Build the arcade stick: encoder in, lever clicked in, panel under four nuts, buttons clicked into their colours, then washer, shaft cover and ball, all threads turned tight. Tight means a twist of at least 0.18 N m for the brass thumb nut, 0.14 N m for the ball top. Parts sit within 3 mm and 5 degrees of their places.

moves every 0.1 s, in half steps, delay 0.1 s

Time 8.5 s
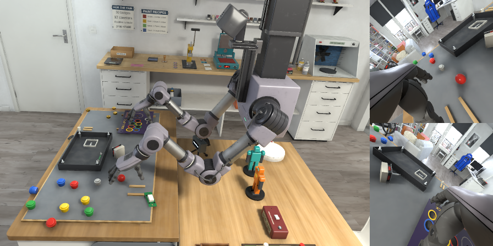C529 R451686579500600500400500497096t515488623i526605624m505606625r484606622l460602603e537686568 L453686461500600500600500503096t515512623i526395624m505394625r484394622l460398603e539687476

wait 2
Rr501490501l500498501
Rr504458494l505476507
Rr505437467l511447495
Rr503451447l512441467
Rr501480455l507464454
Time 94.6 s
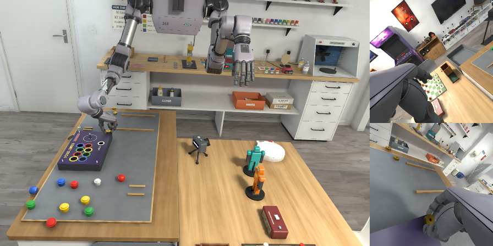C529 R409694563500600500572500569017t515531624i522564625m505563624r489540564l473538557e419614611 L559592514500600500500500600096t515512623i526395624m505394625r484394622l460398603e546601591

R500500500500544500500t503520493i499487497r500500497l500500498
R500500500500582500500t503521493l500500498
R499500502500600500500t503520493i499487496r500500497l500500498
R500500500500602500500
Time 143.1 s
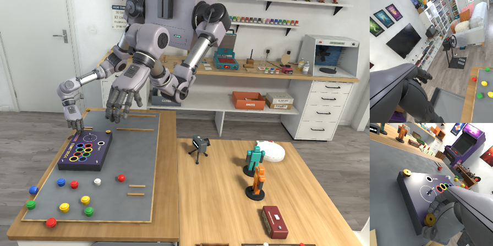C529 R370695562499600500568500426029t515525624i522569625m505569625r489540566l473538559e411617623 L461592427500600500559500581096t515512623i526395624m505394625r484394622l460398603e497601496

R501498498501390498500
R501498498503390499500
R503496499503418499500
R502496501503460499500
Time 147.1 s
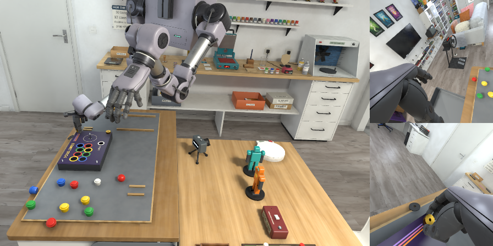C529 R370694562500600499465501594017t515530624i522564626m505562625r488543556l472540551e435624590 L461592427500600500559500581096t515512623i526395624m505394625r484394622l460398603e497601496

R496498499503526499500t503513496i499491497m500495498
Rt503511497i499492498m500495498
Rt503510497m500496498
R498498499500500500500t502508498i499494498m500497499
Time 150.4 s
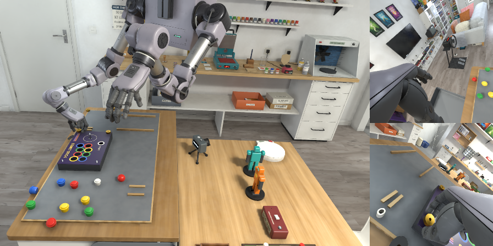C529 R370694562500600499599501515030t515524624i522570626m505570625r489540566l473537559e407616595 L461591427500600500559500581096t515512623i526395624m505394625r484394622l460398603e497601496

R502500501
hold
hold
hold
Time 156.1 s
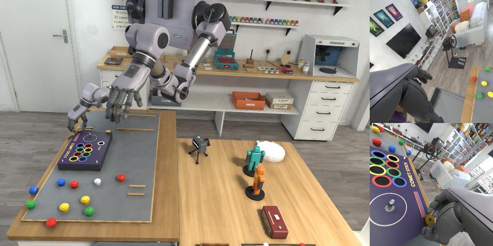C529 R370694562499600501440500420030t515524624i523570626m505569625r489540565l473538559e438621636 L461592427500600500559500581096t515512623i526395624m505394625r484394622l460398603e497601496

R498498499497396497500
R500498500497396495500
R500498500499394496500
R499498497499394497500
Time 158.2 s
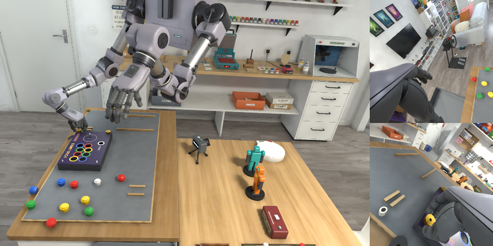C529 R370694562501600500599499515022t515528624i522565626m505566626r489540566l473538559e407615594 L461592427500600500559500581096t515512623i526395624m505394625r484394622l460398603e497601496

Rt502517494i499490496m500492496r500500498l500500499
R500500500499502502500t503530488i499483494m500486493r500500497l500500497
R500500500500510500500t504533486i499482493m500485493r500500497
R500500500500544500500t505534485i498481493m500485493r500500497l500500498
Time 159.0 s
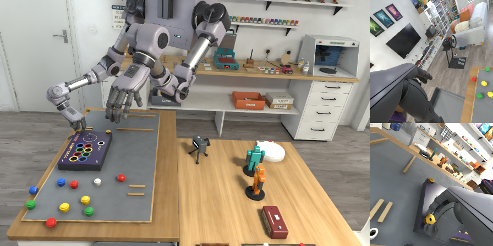C529 R370694562500600501593500463016t514531623i522563625m505562624r489540560l473538555e407617609 L461592427500600500559500581096t515512623i526395624m505394625r484394622l460398603e497601496

R502498501497606501500t504516495i499490497m500494498l500501498
R502500501497606501500t503515495m500495498r500501498l500501498
R500500500497604501500t503514496i499491497
R502500501498606499500t502513496m500495498r500501499l500501499
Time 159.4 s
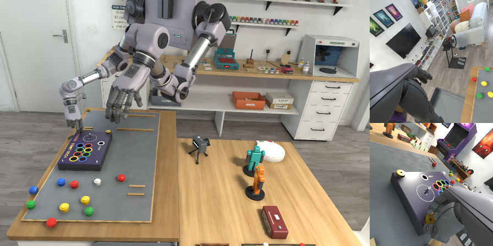C529 R370694562500600501531501405017t515531623i522564625m505562624r488542557l473539552e418617635 L461592427500600500559500581096t515512623i526395624m505394625r484394622l460398603e497601496

R502500501499604502500t503518494i499489496m500493497
R500500500499604502500t503521493i499488496m500492497l500501499
R501500498499600502500t503523492i499486496m500491496
R501498498501602503500t504523491i499486495
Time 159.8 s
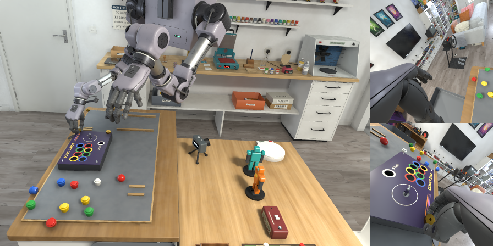C529 R370695562501600500465501406017t515531623i522564625m505562624r488543556l472540551e432620638 L461592427500600500559500581096t515512623i526395624m505394625r484394622l460398603e497601496

R501498498501602503500
R501500498501600503500t504522492i499486495
R501500498501604503500
R499498497501606503500
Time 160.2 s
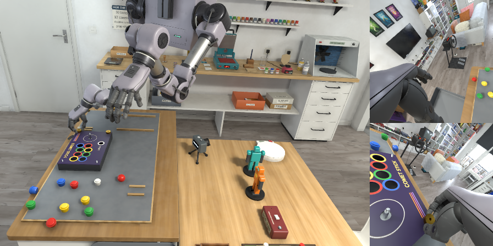C529 R370695562502600500410501456017t515531623i522564625m505562624r488543556l472540551e447624628 L461592427500600500559500581096t515512623i526395624m505394625r484394622l460398603e497601496

R499498497504606501500t503520493i499487496m500492497
R499498497504604501500m500493497
R499498497502604501500t503519493
R498498499502606501500i499488496
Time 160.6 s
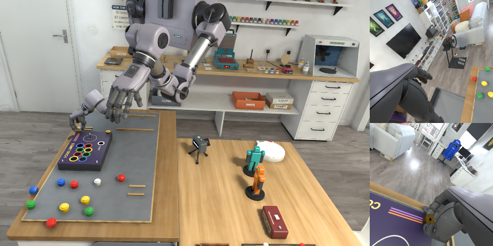C529 R370695562501600499409501541017t515531624i522564625m505562624r488543556l472540551e448626606 L461592427500600500559500581096t515512623i526395624m505394625r484394622l460398603e497601496

R498498499502606501500
R498498499503606499500
R498498499503602499500t503521493i499487496
R498496499503570499500
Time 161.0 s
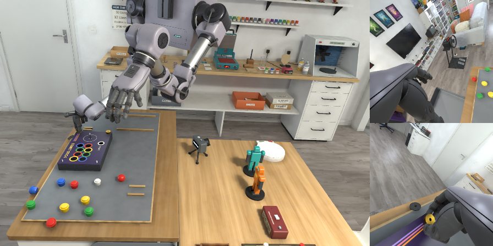C529 R370695562500600499464501593017t515531623i522563625m505562624r488543556l472540551e435624590 L461592427500600500559500581096t515512623i526395624m505394625r484394622l460398603e497601496

R498496499503528499500t504522492
R498498499503506499500
Rt504521493
hold
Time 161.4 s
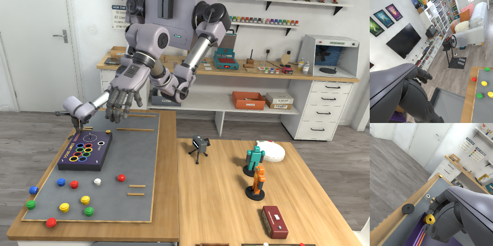C529 R370695562500600500485500599017t515531623i522563625m505562624r488543556l472540551e432623588 L461592427500600500559500581096t515512623i526395624m505394625r484394622l460398603e497601496

Rt504520493i499488496
hold
Rt503519494m500494498
R497496501
hold
Rt503518494
Rt503517494i499489496
Rt503516495i499490497m500495498
Rt502510497i499494498m500497499
Rt500502500i500499500m500499500
R498498499500484500500t500499500i500501500m500501500
R498498499500442500500
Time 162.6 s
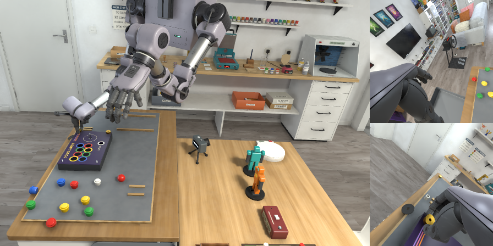C529 R370694562500600500485500599019t515529624i522564625m505562625r488543556l472540551e432623588 L461592427500600500559500581096t515512623i526395624m505394625r484394622l460398603e497601496

R501500498498408499500i500501500m500501500
R504502501498396499500t500499500i500501500
R502502501499396502500t500496500i500504500m500503499
R502502501499396502500
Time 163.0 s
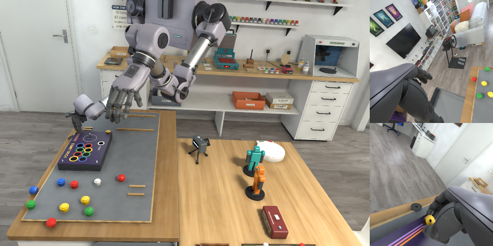C529 R370694562501600500434501575022t515528624i522565625m505564625r488543556l472540551e443626598 L461592427500600500559500581096t515512623i526395624m505394625r484394622l460398603e497601496

R504502501500394500500m500503500
R504500501498392499500i500501500m500502501r500498504l500499503
R502500501498394499500i500501500r500499505l501498505
R499500502497396501500m500501500r500499505l501498506
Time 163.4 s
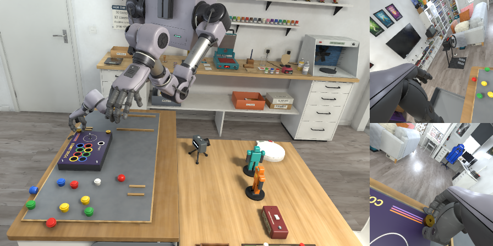C529 R370694562501600501400501496029t515524624i522569625m505568625r488541558l472539552e450625620 L461592427500600500559500581096t515512623i526395624m505394625r484394622l460398603e497601496

R499500502496396499500m500501500r500499505l500499505
R501500503496400499500r500499505
R500500500498398499500l500500502
R500502500498400499500
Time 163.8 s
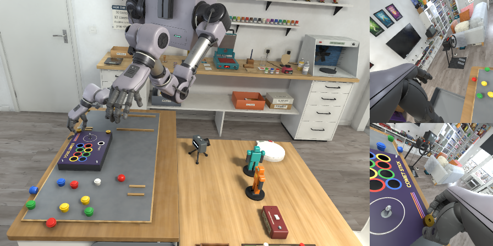C529 R370694562500600501424500435030t515524624i522569625m505569625r489540564l473538558e444623632 L461592427500600500559500581096t515512623i526395624m505394625r484394622l460398603e497601496

R500500500499400497500
R500498500499400496500
R500498500499396496500
R500498500499396497500
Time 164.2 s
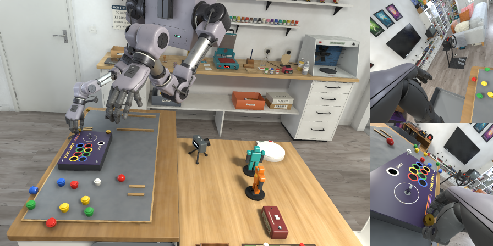C529 R370694562499600501500501400030t515524624i522569625m505569625r489540566l473538559e421618637 L461592427500600500559500581096t515512623i526395624m505394625r484394622l460398603e497601496

R500498500499396496500
R501500498499394496500
R499498497499396496500
R503498499501396496500
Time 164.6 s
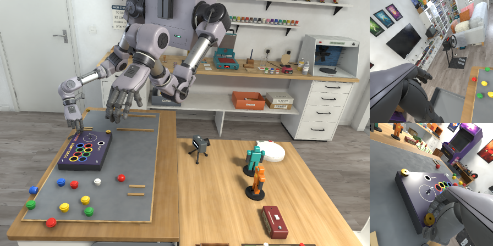C529 R369694562498600500570501429030t515524624i522569625m505569625r489540566l473538559e409617620 L461592427500600500559500581096t515512623i526395624m505394625r484394622l460398603e497601496

R501498498501394496500
R501498496503396499500
R503498497503404499500
R505498497503440497500
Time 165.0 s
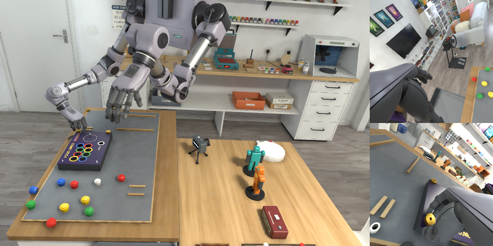C529 R369694562499600499599501489030t515524624i522569625m505569625r489540566l473538559e407616602 L461592427500600500559500581096t515512623i526395624m505394625r484394622l460398603e497601496

hold
hold
hold
hold
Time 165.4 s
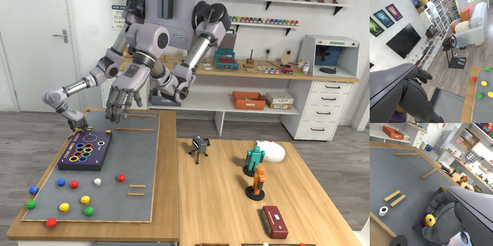C529 R370694562500600500599500515030t515524624i522569625m505569625r489540566l473538559e407616594 L461592427500600500559500581096t515512623i526395624m505394625r484394622l460398603e497601496

hold
hold
R502502501
hold
hold
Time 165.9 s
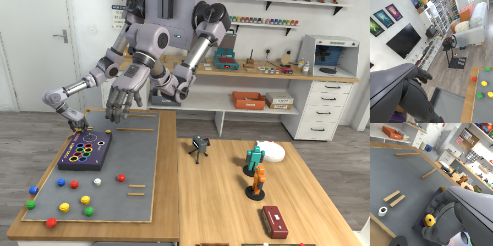C529 R370694562500600500599500515030t515524624i522569625m505569625r489540566l473538559e407616594 L461592427500600500559500581096t515512623i526395624m505394625r484394622l460398603e497601496

hold
Rt500501500i500498500m500498500
Rt500504500i500495500m500495500
R500500500500502500500
Rt500504500i500495500m500496500
Rt500503500
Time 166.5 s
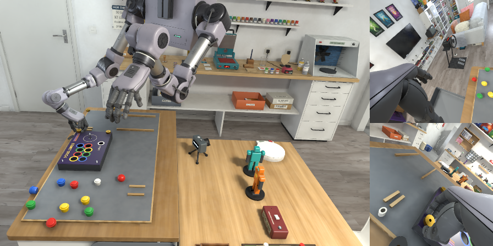C529 R370694562500600500599500514023t515527624i522565625m505565625r489540566l473538559e407616594 L461592427500600500559500581096t515512623i526395624m505394625r484394622l460398603e497601496

Rt501512497i500494498m500494498r500500499
R500500500500502500500t504530488i499485494m500486493r500500497l500500498
R500500500500510500500t505539481i498480492m500482491
R500500500500544500500t505535484i499482493m500485492r500500497l500500497
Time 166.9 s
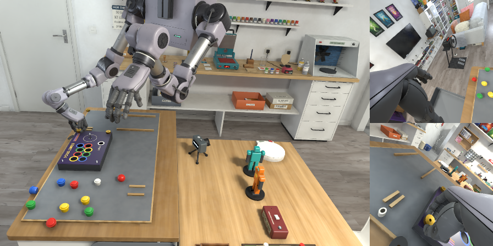C529 R370694562500600500599500511016t514531623i522562625m505561624r489540563l473538558e407616595 L461591427500600500559500581096t515512623i526395624m505394625r484394622l460398603e497601496

R500500500499582502500t506533485m500485493r500500497
R501500503499602502500t506529488i499483494m500487494l500500498
R501500503498604499500t505524491i499487496m500489496r500500497l500500498
R501500503498604499500t504519494i499489497m500492497l500500498
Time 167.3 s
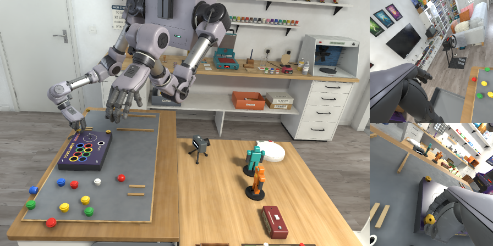C529 R370694562500600501584501446016t514531624i522563625m505561624r489540560l473538555e408617615 L461591427500600500559500581096t515512623i526395624m505394625r484394622l460398603e497601496

R502500501498606499500t504515496i499491498m500493498r500501497l500501498
R502500501498604499500t503511497i499493498m500495498l500501498
R502500501497606501500t503509498i500494498m500497499r500501498l500501498
R502502501499606502500t502506498i500495498m500498499r500501499
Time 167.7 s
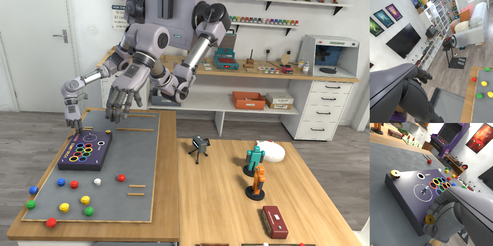C529 R370694562501600501531501405018t515530624i522563626m505562625r488541557l473539553e415617631 L461591427500600500559500581096t515512623i526395624m505394625r484394622l460398603e497601496

R502502501499604502500t502508498i499494498m500497499r500502499l500501499
R502500501499604502500t502513497i499491498m500494498
R502500501499600502500t503520493i499488496m500491496
R502500501499602502500t503522493i499487496m500490496
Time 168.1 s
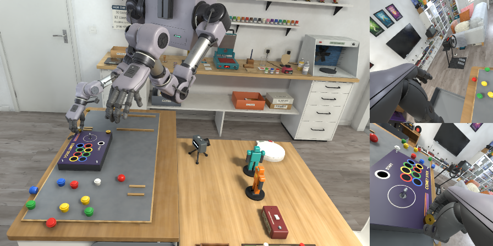C529 R370694562501600500456501410017t515530624i522564626m505562625r488543556l472540551e432620638 L461591427500600500559500581096t515512623i526395624m505394625r484394622l460398603e497601496

R503500499501600503500t503518494i499488496m500492496
R503500499501602503500t502516495m500492497
R501500498501604503500t502515495i499490497m500493497
R501500498502604501500t502514496m500494498
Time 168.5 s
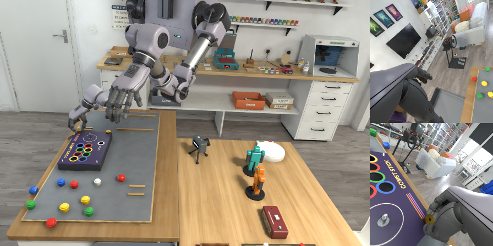C529 R370694562501600499403501474017t515531624i522563625m505562625r488543556l472540551e450625624 L461592427500600500559500581096t515512623i526395624m505394625r484394622l460398603e497601496

R501500498502606501500t502513496
R501500498504606501500i499491497
R501500498504606501500t503512496m500495498
R499500497502606501500
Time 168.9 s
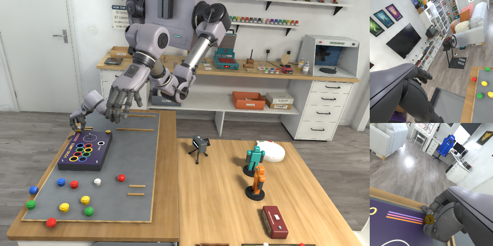C529 R370695562500600499414501551017t514530624i522563625m505562625r488543556l472540551e448626606 L461592427500600500559500581096t515512623i526395624m505394625r484394622l460398603e497601496

R500500500503604499500t503515496m500494498
R501498498503606499500t503518495i499490497m500493498
R499498497503600499500t503521493i499489496m500492497
R498498499503570499500t503519494m500493497
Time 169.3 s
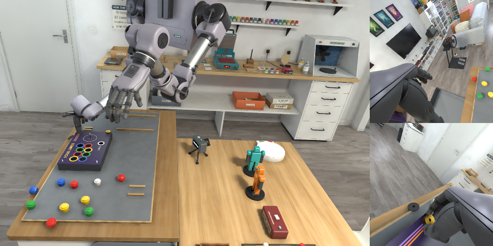C529 R370695562500600499464501593017t515530624i522563625m505561625r488543556l472540551e439625594 L461592427500600500559500581096t515512623i526395624m505394625r484394622l460398603e497601496

R498498499503528499500t503517495i499490497
hold
Rt503516495m500494497
R500498500500500500500i499491497
Rt503515496m500495498
Rt502509498i500495499m500497499
Rt500502500i500499500m500499500
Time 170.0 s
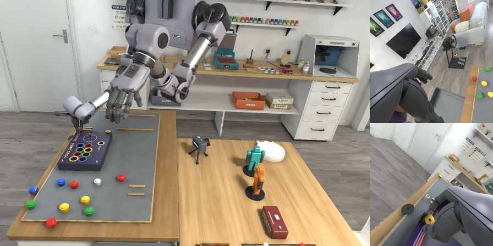C529 R370694562500600500485500599017t515530624i522563625m505561625r488543556l472540551e432623588 L461592427500600500559500581096t515512623i526395624m505394625r484394622l460398603e497601496

R498500499500482500500t499500500i500501500m500501500
R500500500500442500500t500499500
R501500498500410500500i500501500
R503502499500398500500t500499500m500500499
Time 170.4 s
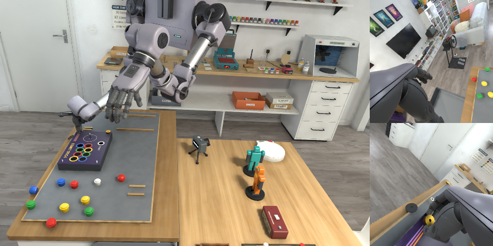C529 R370694562501600500449500586021t514528624i522565625m505563625r488543556l472540551e440625594 L461592427500600500559500581096t515512623i526395624m505394625r484394622l460398603e497601496

R501500498497396501500t500496500i500504500m500504500
R502500501497394501500t500496499m500504499
R501500503499394502500t500498500
R501502503500394500500m500502500r500498503l500499503
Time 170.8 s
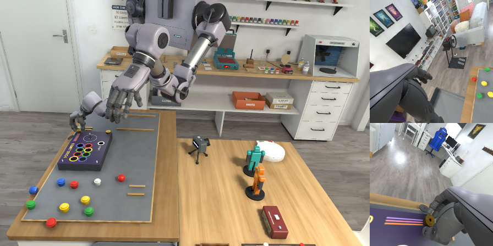C529 R370694562501600500406500535028t514524624i522568625m505567625r488543556l472540551e449626607 L461592427500600500559500581096t515512623i526395624m505394625r484394622l460398603e497601496

R501502503498394499500m500502501r500499505l500499504
R499500502498394499500t501500500r500499505l500499505
R499500502498394499500r500499505l500499504
R500500500496396499500r500499505l500499504
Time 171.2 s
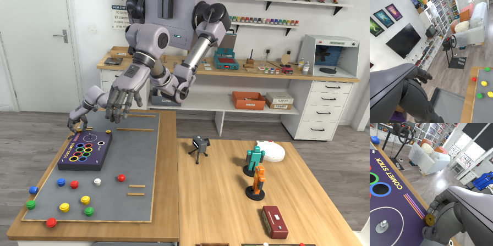C529 R370695562500600502410501457029t515524624i522569626m505569625r488542561l473538556e449625625 L461592427500600500559500581096t515512623i526395624m505394625r484394622l460398603e497601496

R500498500496400499500r500499504
R500498500498402499500
R500500500499398497500
R497500501499396496500
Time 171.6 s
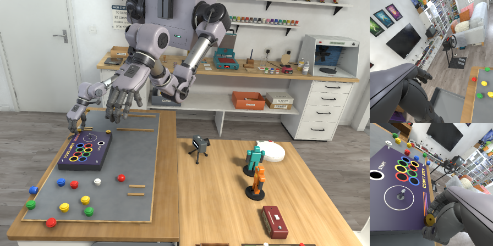C529 R370695562499600501463501407030t515524624i522569626m505569625r489540566l473538559e436621637 L461592427500600500559500581096t515512623i526395624m505394625r484394622l460398603e497601496

R498498499499394496500
R500498500499392497500
R500498500499396496500
R500498500499396496500
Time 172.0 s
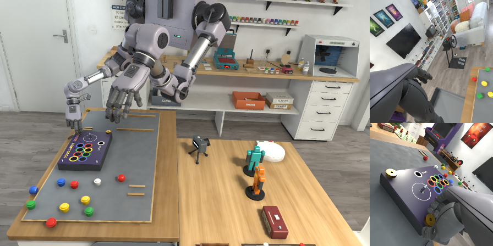C529 R370695563498600501548501412030t515524624i522569625m505569625r489540566l473538559e414617630 L461592427500600500559500581096t515512623i526395624m505394625r484394622l460398603e497601496

R499498497499392496500
R501498498501392496500
R501498498503392497500
R501498498503392499500
